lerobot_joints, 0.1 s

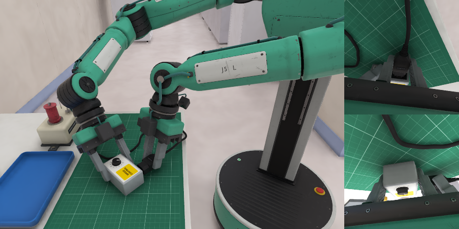R joints 68 47 -82 69 112 -60 -71, 700 -290 21, 9 56 -82, -99 16 0, 56. L joints 80 -16 -104 56 69 -67 68, 635 -234 28, 33 -7 -94, 21 98 0, 30. Torso joints 636. Camera 941 55 418, -69 -50 -53, -57 82 -3
{"right_j1.pos": 67.5, "right_j2.pos": 46.6, "right_j3.pos": -82.3, "right_j4.pos": 69.3, "right_j5.pos": 112.0, "right_j6.pos": -60.5, "right_j7.pos": -70.7, "right_grip.pos": 51, "left_j1.pos": 79.7, "left_j2.pos": -16.2, "left_j3.pos": -104.2, "left_j4.pos": 56.0, "left_j5.pos": 68.6, "left_j6.pos": -66.5, "left_j7.pos": 67.9, "left_grip.pos": 27, "t1.pos": 636.2}

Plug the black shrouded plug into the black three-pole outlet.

{"right_j1.pos": 67.5, "right_j2.pos": 46.5, "right_j3.pos": -82.3, "right_j4.pos": 69.1, "right_j5.pos": 112.1, "right_j6.pos": -60.5, "right_j7.pos": -70.8, "right_grip.pos": 42, "left_j1.pos": 79.5, "left_j2.pos": -16.5, "left_j3.pos": -104.2, "left_j4.pos": 55.5, "left_j5.pos": 68.6, "left_j6.pos": -66.7, "left_j7.pos": 68.2, "left_grip.pos": 18, "t1.pos": 636.1}
